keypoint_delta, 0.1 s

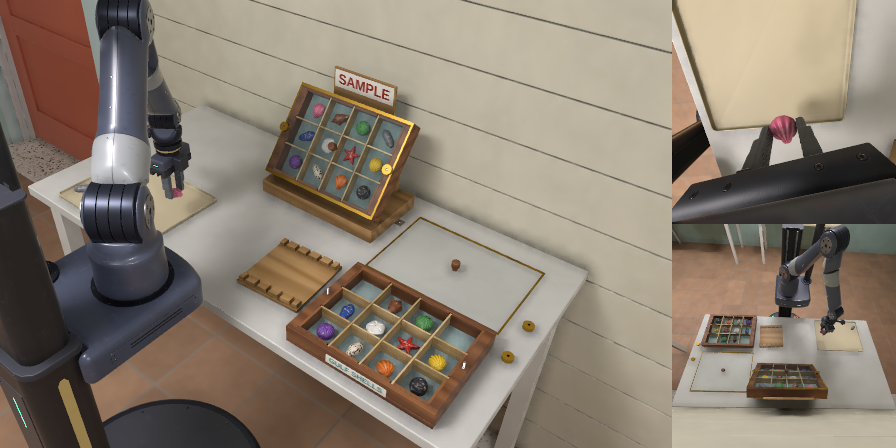R -393 951 1369, -1 100 1, 43 -1 90, 36. Base. Camera 1840, 2 61 79, 100 -3 0

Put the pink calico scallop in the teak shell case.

R548500471502499504500499495 B500500500
